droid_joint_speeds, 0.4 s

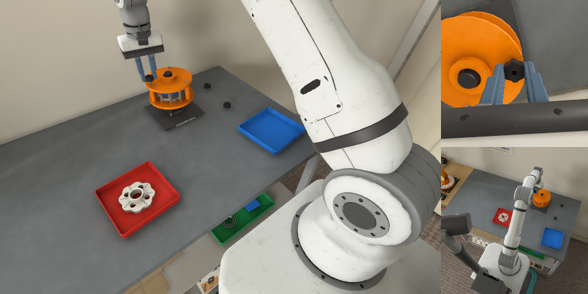R joints -4 44 75 0 61 -165, 705 51 165, 0 0 -100, 18 98 0, 23. Torso joints 481. Base. Camera 44 282 541, 55 -43 -72, -61 -80 0

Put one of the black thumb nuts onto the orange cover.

[0.00, 0.02, 0.02, 0.00, -0.04, 0.04, 0.86, 0.000, 0.000, 0.000, 0.000]
